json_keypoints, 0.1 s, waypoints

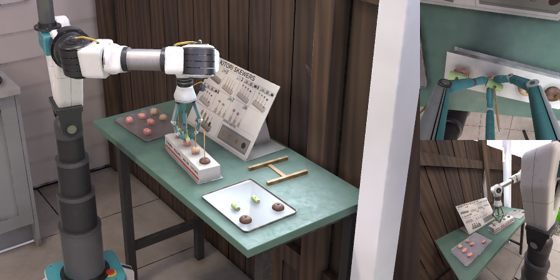R 409 -111 90, 0 0 -100, -23 -97 0, 15, tips 0 -12 199, 13 7 199, -13 7 199. Base. Camera -357 -2137 1156, 35 82 -45, 92 -40 -1
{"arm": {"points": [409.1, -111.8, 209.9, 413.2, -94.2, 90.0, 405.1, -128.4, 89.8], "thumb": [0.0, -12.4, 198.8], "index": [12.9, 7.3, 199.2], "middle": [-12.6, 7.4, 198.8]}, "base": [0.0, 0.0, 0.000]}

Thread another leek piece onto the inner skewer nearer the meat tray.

{"arm": {"points": [409.3, -112.5, 208.8, 411.6, -102.0, 88.9, 406.9, -121.9, 88.8], "thumb": [0.0, -10.6, 198.3], "index": [2.3, 4.1, 195.4], "middle": [-4.6, 6.9, 196.5]}, "base": [0.0, 0.3, 0.000]}
